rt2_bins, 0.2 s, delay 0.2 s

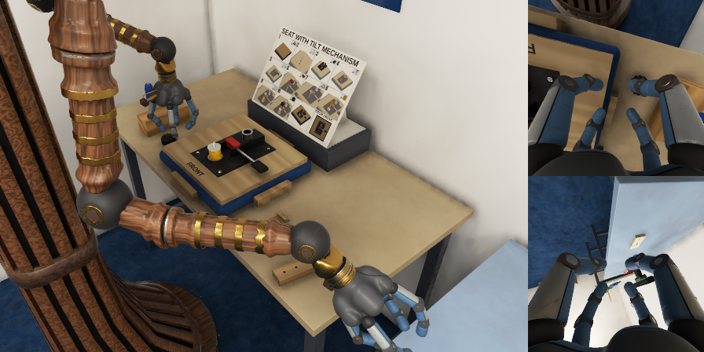R 366 -770 942, 35 -65 -67, 58 -41 71, 53, tips 0 -37 179, 36 0 179, 0 36 179, -37 0 179. L 421 273 906, 0 0 -100, -85 52 0, 68, tips 0 43 179, 44 0 179, 0 -44 179, -44 -1 179. Base. Camera -158 -1012 1772, 47 62 -62, 79 -61 -2

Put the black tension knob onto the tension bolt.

0 128 128 128 128 128 128 185 128 128 128 128 128 128 128 128 128 128 128 128 126 142 115 128 128 130 166 128 128 128 128 128 128 128 128 128 128 128 128 128 128 128
